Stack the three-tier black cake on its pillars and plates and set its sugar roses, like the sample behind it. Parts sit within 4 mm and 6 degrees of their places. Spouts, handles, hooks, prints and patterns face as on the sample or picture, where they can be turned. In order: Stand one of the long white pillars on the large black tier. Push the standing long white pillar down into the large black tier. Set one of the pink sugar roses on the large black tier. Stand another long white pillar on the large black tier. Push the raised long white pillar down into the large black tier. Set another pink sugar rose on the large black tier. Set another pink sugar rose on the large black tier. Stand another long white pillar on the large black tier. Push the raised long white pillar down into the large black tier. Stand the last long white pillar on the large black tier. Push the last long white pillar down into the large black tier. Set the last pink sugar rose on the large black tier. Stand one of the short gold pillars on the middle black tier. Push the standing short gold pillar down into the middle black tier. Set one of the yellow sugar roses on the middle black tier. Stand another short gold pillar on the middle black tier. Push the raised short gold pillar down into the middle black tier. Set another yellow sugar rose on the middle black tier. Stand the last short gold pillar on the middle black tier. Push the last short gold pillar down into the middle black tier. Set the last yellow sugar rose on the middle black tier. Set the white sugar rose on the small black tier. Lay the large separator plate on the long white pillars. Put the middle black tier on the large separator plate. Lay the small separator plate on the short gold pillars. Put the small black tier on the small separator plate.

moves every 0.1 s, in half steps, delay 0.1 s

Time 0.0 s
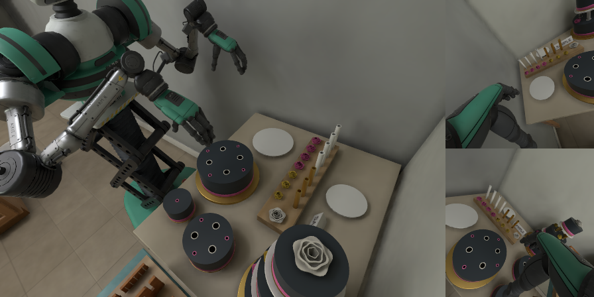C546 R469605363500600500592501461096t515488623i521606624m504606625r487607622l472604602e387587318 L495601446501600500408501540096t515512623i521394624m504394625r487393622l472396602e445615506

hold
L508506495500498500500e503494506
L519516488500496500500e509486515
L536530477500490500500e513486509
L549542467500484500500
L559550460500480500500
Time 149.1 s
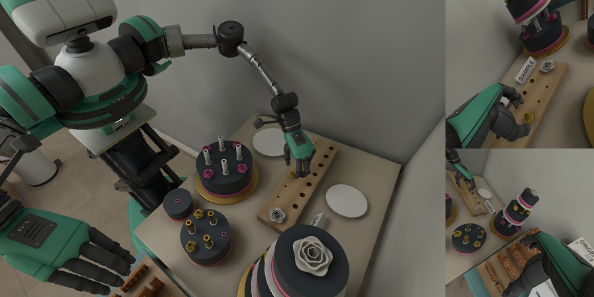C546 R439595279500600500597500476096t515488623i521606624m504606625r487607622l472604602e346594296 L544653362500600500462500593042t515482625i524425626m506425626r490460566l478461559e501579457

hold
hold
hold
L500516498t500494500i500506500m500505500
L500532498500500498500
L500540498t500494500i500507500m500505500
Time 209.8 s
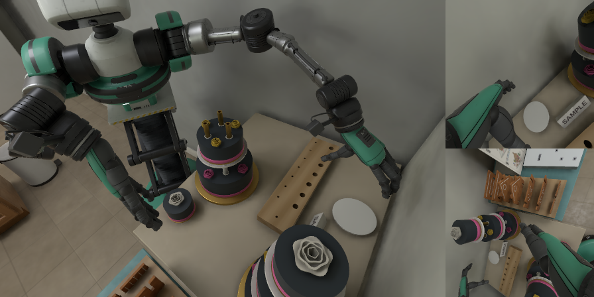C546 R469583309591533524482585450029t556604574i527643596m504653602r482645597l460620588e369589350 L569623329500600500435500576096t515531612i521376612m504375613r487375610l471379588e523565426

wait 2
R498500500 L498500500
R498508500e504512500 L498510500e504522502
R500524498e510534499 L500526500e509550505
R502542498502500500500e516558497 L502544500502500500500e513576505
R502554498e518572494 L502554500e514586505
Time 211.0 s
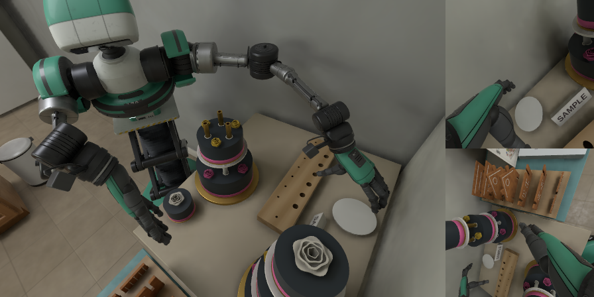C546 R469599308591533525482585451029t556604574i527643596m504653602r482645597l460620588e373610349 L569639328499600501435499576096t515531612i521376612m504375613r487375610l471379588e527589427

R500542500e513560489 L500542500e510564503
R500540502e513560489 L498540500e510564501
R500538502e515560489 L500538500e510564501
R500536502e517560488 L498536500e510564501
R500538502e519562488 L500538502e508566501
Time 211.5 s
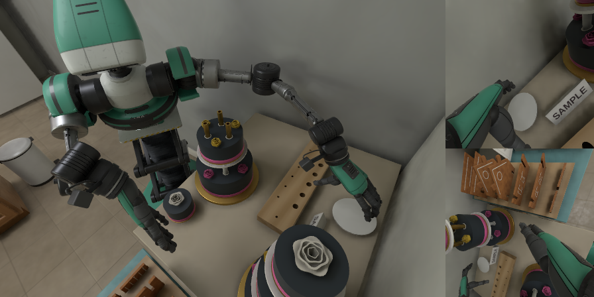C546 R469611308591533525482585451029t556604574i527643596m504653602r482645597l460620588e376627347 L569651328500600501435499576096t515531612i521376612m504375613r487375610l471379588e529606428

R500536502e521562490 L498538502e508570501
R500530504e525558490 L500528500e508568499
R498516504498500500500e527548489 L500514500498500500500e508562497
R498500504e522526496 L498500502e504542498
Re512506501 L498494502
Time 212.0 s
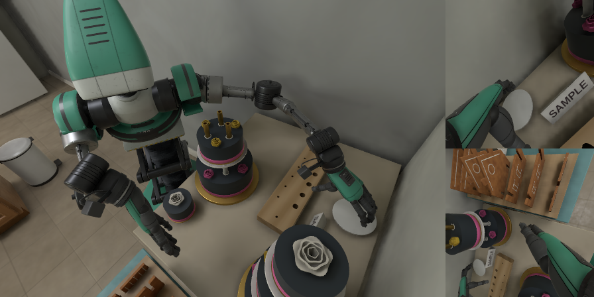C546 R469618308591534524482585451029t556604574i527643596m504653602r482645597l460620588e382642344 L569659328500600500435500576096t515531612i521376612m504375613r487375610l471379588e531623428

hold
hold
hold
hold
Lt500498501i501503502m501501501r500501501
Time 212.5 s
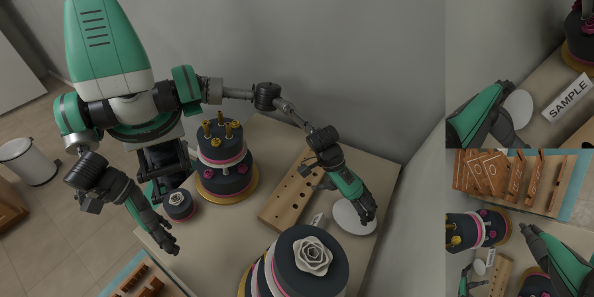C546 R469617309591534524482585450029t556604574i527643596m504653602r482645597l460620588e383642344 L569658328500600500435500576096t515531612i521376612m504375613r487375610l471379588e531625428

Lt500493505i502508507m501505505r500524507l501508507
Lt501487509i503512509m502512509r500564497l503539518
Lt501485509i502513508m502515510r502577471l507572502
Lt500487506i501512506m502514508r503558454l507571469
Lt500493503r502524464l504543457
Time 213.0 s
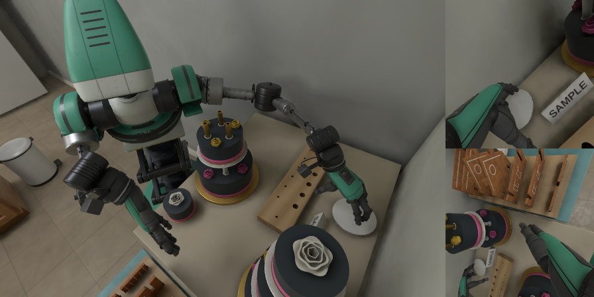C546 R469617309591534524482585450029t556604574i527643596m504653602r482645597l460620588e383642344 L569658328500600500435500576096t516517621i524389622m506388622r488448597l476436602e531625428

Lt499497501i500504502r501505480
Ll500500488
Lr500500498l501500497
Lr500500498l501500498
Ll501500498
L500498498t500489502i500508501m500505500
L500494496t500484502i500514501m500511500
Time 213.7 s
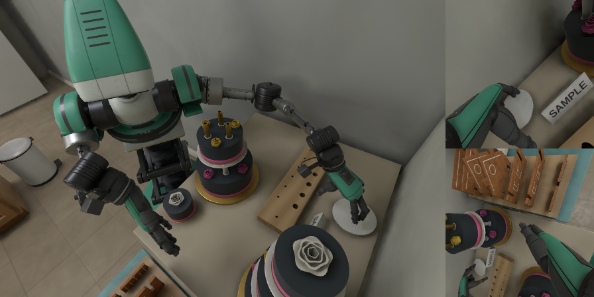C546 R469617309591534524482585450029t556604574i527643596m504653602r482645597l460620588e383642344 L569658328500600500435500576096t515512623i524394624m507394625r490460567l479461561e531625428

L499490492t500484501i500514501m500512500
L501488490t500488500i500512500m500512500
L501488490t500489500i500512500m500512500
L501490492500502500500t500487500i500511500m500512500
L501490488t500486500i500511500m500512500
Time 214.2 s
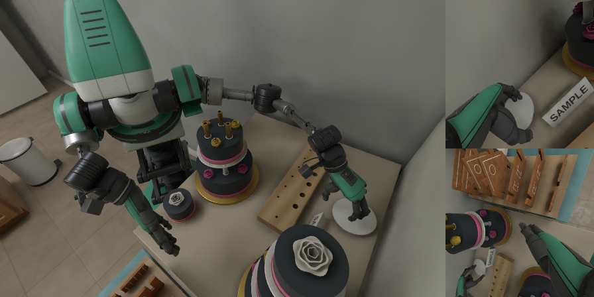C546 R469618309591534524482585450029t556604574i527643596m504653602r482645597l460620588e383642344 L569656326500600500435499576065t515492624i523414626m507410625r490460566l479461560e531625425

L502492480t500489500i500512500m500512500
L502494474t500491500i500512500m500512500
L501496472t500493500i500506500m500512500
L503496472t500497500i500505500m500505500
L503496472i500501500
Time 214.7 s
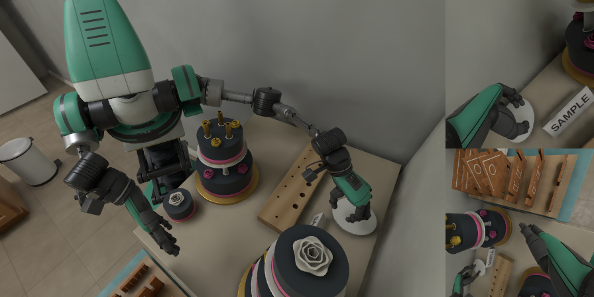C546 R469618309591534524482585450029t556604574i527643596m504653602r482645597l460620588e383642344 L569654321500600501436499577031t515476625i523431626m507429625r490460566l479461560e530625419

L502498474500502498500t501493498i500506499m500503499r500500499l500500499
L500502478t500499500i500501500m500502500r501500500l501500500
L500506480t501494499i500504499m500503499r500500499
L502506482t500502500i500498500m500501500r500500501l500500501
L500508482t500501500i500499500
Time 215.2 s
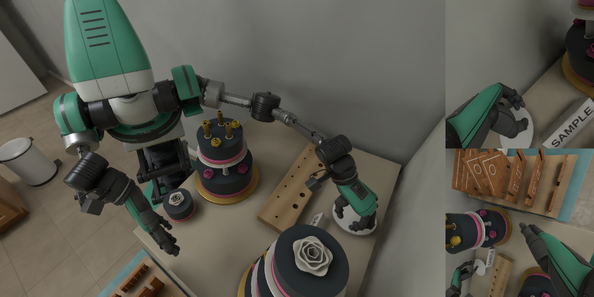C546 R469618309591534524482585450029t556604574i527643596m504653602r482645597l460620588e383642344 L570654315500600501436500577022t515471624i524435625m506433625r490460566l479461559e527625412

L502508482
L501510484
L501510490
L500510496r500500499
L500510498
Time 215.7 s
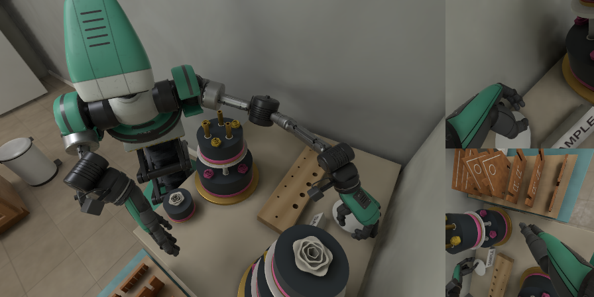C546 R469618309591534524482585450029t556604574i527643596m504653602r482645597l460620588e383642344 L570656310500600501436500577023t515472624i524434625m506434625r490460567l478461560e525625407

L500510498
L500512498500502500500
L500510498
hold
hold
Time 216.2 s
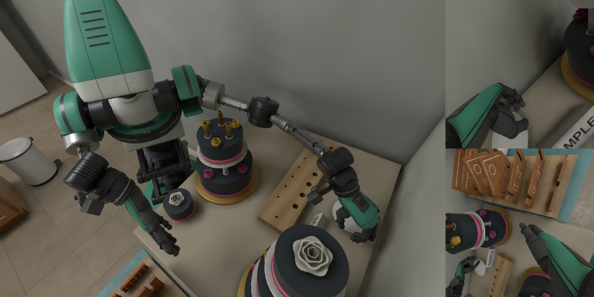C546 R469618309591534524482585450029t556604574i527643596m504653602r482645597l460620588e383642344 L570659310500600501437500578023t515472624i524434625m506434625r490460566l478461560e525626407

L500498502
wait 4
L504514502498500500500
L506528503
L506538503
L504534504
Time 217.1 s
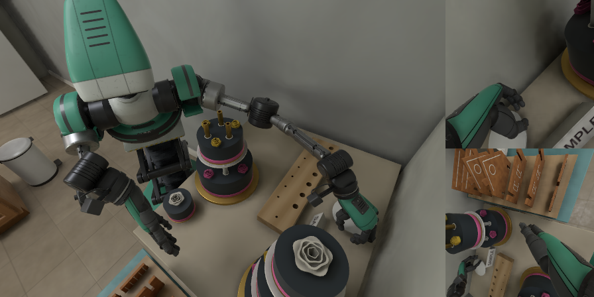C546 R469618309591534524482585450029t556604574i527643596m504653602r482645597l460620588e383642344 L571663310500600500437500578023t515472624i524434625m506434625r490460566l478461560e525627407

L507522509
L514510519
L519502528
L521500528
L511496515
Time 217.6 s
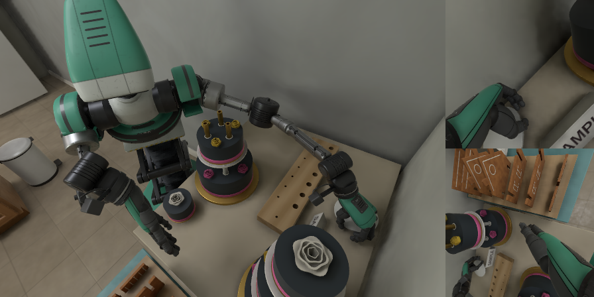C546 R469618309591534524482585450029t556604574i527643596m504653602r482645597l460620588e383642344 L574667314500600500437500578023t515472624i524434625m506434625r490460566l478461560e526629410

L498490498
L493470493
L496452496
L498446500
L498454500
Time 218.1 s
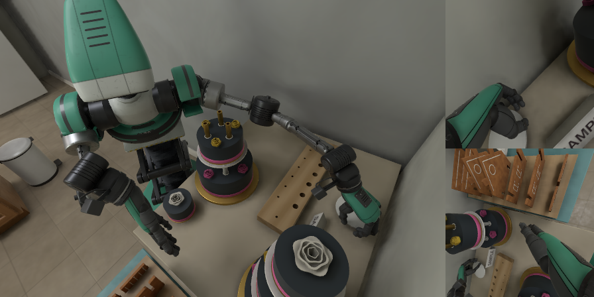C546 R469618309591534524482585450029t556604574i527643596m504653602r482645597l460620588e383642344 L575661314500600500437500578023t515472624i524434625m506434625r490460566l478461560e526628411

L500472500
hold
hold
hold
hold
L511504515e507494515
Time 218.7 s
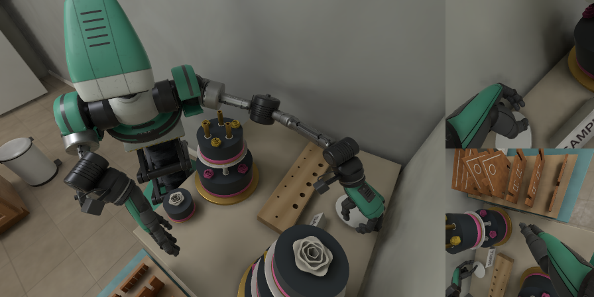C546 R469618309591534524482585450029t556604574i527643596m504653602r482645597l460620588e383642344 L575656315500600500437500578023t515472624i524434625m506434625r490460566l478461560e526626410

L525510534
R500498502 L539514555500502500500
L544518564500504500500
L542520558500504500500
L530520543500504500500
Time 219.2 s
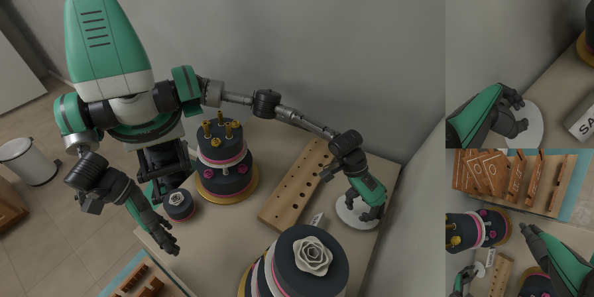C546 R469617309591534524482585450029t556604574i527643596m504653602r482645597l460620588e383642344 L583660325500600500438500579023t515472624i524434625m506434625r490460566l478461560e529626418

L516522523
L507522511
L502514504
hold
hold
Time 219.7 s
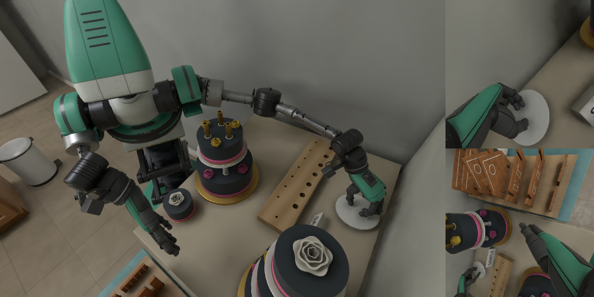C546 R469618309591534524482585450029t556604574i527643596m504653602r482645597l460620588e383642344 L586665330500600500440500580023t515472624i524434625m506434625r490460566l478461560e530627422

hold
L500500500
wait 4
L498504500
L498506500
L500508502i500499500
L498508504
L497506508t500501501
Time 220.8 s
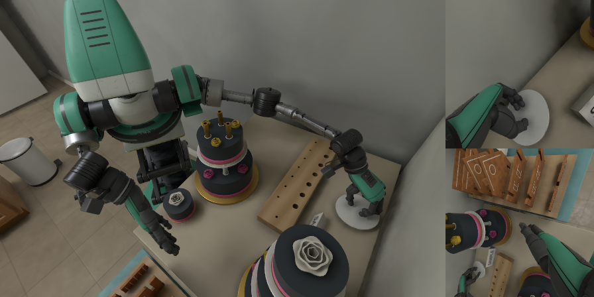C546 R469617309591534524482585450029t556604574i527643596m504653602r482645597l460620588e383642344 L586665330500600499440501580023t515472624i523434625m506434625r490460566l478461560e530627423

L495506514t500502501
L492506521
L490506525t500504501
L490506525
L490506525t500504501i501501501
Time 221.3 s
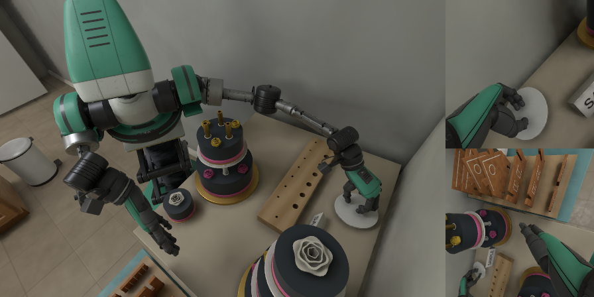C546 R468617309591534524482585450029t556604574i527643596m504653602r482645597l460620588e383642344 L584665333500600499440501580022t515471624i524433625m506434625r490460566l478461560e531627428

L490506525t499504501
L492506523
L494506517t499504500
L495506511i499502499
L499506506
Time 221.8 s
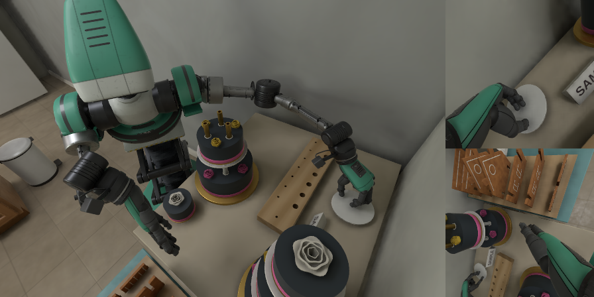C546 R468617309591534524482585450029t556604574i527643596m504653602r482645597l460620588e383642344 L582665338501600499440501580025t515474625i525433626m506434625r490460566l478461560e532625435

Lt500501500
hold
Lt500499500
L498506504
L495506509t500498500
L491506515i499500500
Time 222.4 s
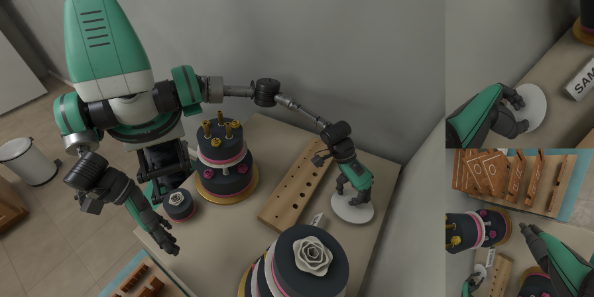C546 R469617309591534524482585450029t556604574i527643596m504653602r482645597l460620588e383642344 L582665339500600499440501580025t515474624i524434625m506434625r490460566l478461560e532625436

L492506519t500499500
L490506519
L492506517i501500500
L493506513i501500500
hold
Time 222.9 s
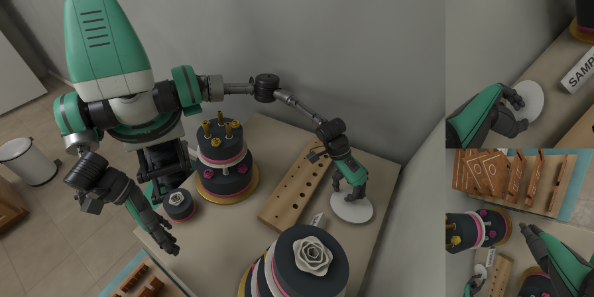C546 R469617309591534524482585450029t556604574i527643596m504653602r482645597l460620588e383642344 L580665343501600499439501580024t515473624i524434625m506434625r490460566l478461560e532623441

hold
hold
L500488500
L498478500
L498470498
L498474500
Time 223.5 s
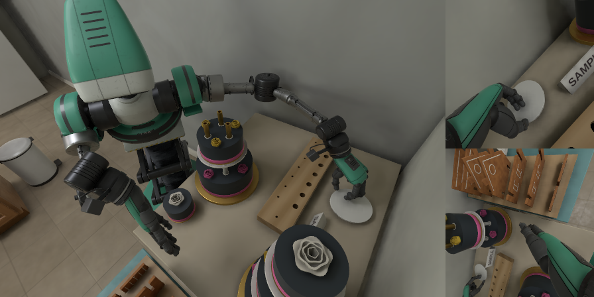C546 R469618309591534524482585450029t556604574i527643596m504653602r482645597l460620588e383642344 L580663344500600500440500580024t515473624i524434625m506434625r490460566l478461560e532622441

L500482500
L500492500
hold
hold
Li500499500
Lt500507502i500490501m500495501r500500501
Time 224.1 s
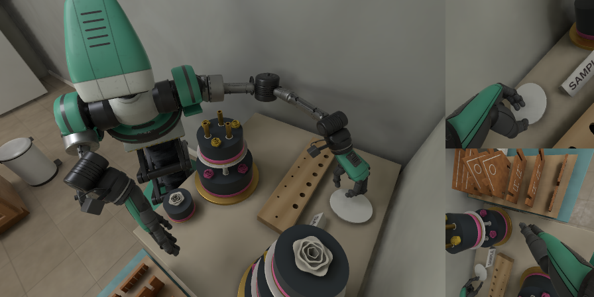C546 R469617309591534524482585450029t556604574i527643596m504653602r482645597l460620588e383642344 L580659343500600500440500580024t515473624i524434625m506434625r490460566l478461560e532622441

Lt499528501i500474499m500479501r500501512l501501504
Lt499546494i499449489m499460496r497477541l499493529
Lt500549486i498452485m498448487r494436546l494459545
Lt499537483i497463483m498456483r495417527l488422526
Lt500521485i498483489m498474486r500436502l490425499
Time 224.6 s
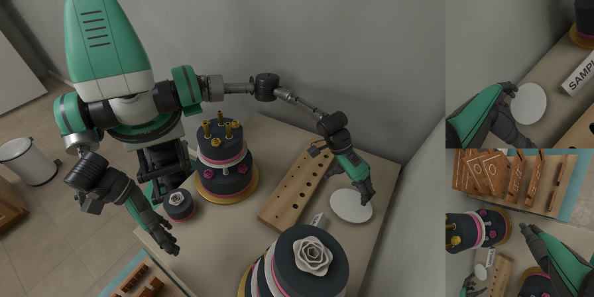C546 R469617309591534524482585450029t556604574i527643596m504653602r482645597l460620588e383642344 L580659343500600500440500580096t514522618i523382615m505387619r486423614l475442601e532622441

Lt501509492r503471492l496456482
Lt501504496r502485492l502486487
L500500500t501497503i500503503m500503503r501496500l502495495
L503504490500492500500i500505504m500505504
L508508477500482500500t500496504r500503503l500498498
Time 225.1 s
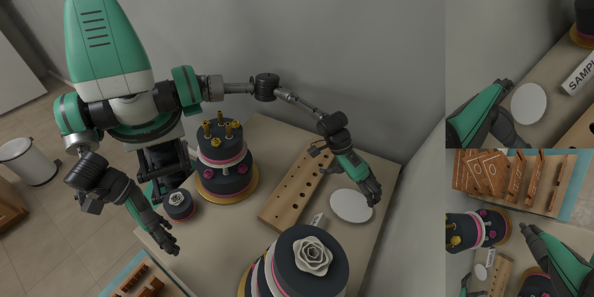C546 R469617309591534524482585450029t556604574i527643596m504653602r482645597l460620588e383642344 L580659343500600500439500579096t515534609i521372609m504372610r487372607l471380590e532622441

L511512465500474500500t500494504i500504503m500502501
L512514461500470500500t500499501i500501501m500501501
L511512465500472500500t500495502i500502501
L510510473500480500500t500502499i500499500
L505506486500488498500
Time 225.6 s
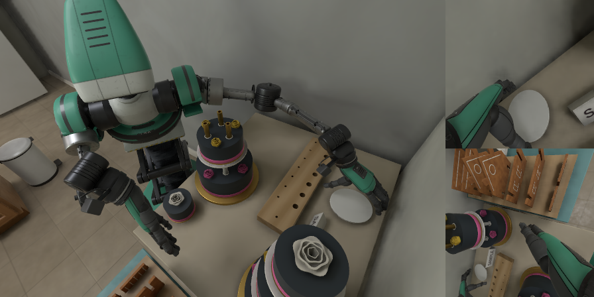C546 R469618309591534524482585450029t556604574i527643596m504653602r482645597l460620588e383642344 L583663335499600500423499564096t515529613i521377612m504375613r487375609l470379588e531626430

hold
hold
L500498502
hold
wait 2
L500512500t500495503i500507505m500504504r500505504l501505505
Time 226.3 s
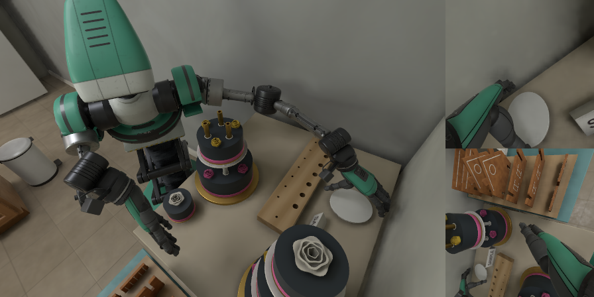C546 R469617309591534524482585450029t556604574i527643596m504653602r482645597l460620588e383642344 L583663334500600500421500561096t515531612i521375612m504375613r487375609l470379588e531627427

L502524498500502502500
L502530498i500507505m500505504r500505504
L500524500i500507504m500506504r500505504l501504504
L500514500t500499501i500506504m500506504r500505504l500504504
L500504500t500498501i500506503m500505503r500506504l500505504
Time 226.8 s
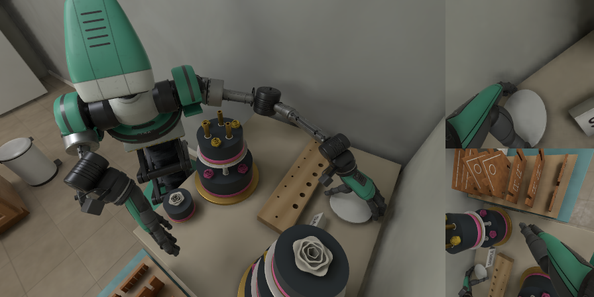C546 R469618309591534524482585450029t556604574i527643596m504653602r482645597l460620588e383642344 L583669333499600500421499562096t515526615i521385619m504382619r487381615l472385594e531629427

Lt500497502i500505503m500505503r500506504l500505504
Lt500496502i500506503m500505503r500507503l500505504
Lt500495503m500505503r500506503l500507505
Lt500495503m500505503r500506502l500507504
Lt500501500i500499500m500505502r500504502
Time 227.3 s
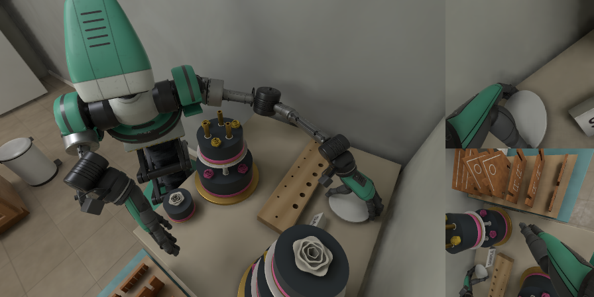C546 R469617309591534524482585450029t556604574i527643596m504653602r482645597l460620588e383642344 L583669333499600500421500562096t515522617i521391622m504389623r488390620l472393601e531629427

Lm500505502r500504501l500501501
Lt500495502i500504501m500501500r500503500
L500498500t500487505i500506502
L500488502t500483505i500507502m500501499r500501500
L498474500500502500500i499508502m500504500r500504501
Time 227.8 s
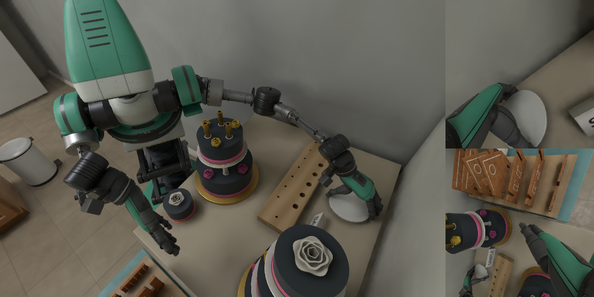C546 R469617309591534524482585450029t556604574i527643596m504653602r482645597l460620588e383642344 L583668333499600500421499562096t516519620i521390622m504391624r487395621l472398603e531629427

L494454499500508500500t498489502i499510503m500506501r500506502
L484438496500514500500t497491502i499512504
L461426494500522500500t496491502m501507502r501506502
L437424488500528500500
L416430486500532500500e505480514
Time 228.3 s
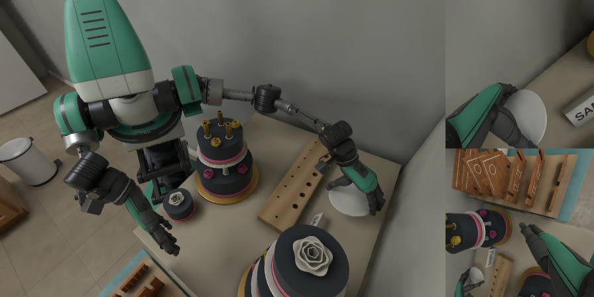C546 R469617309591534524482585450029t556604574i527643596m504653602r482645597l460620588e383642344 L578655332499600500429499571096t516518620i521390622m504391624r487394621l472398604e531626427

L406440483498530500500
L404450483500528500500t496490502
L410456482500524502500t500488503i500509503m500506501r500502500l500501500
L428466487500518502500t502490503i500505502m500505500l500504502
L451476491500510502500t502506500i500501500m499502500r500499499l500498499
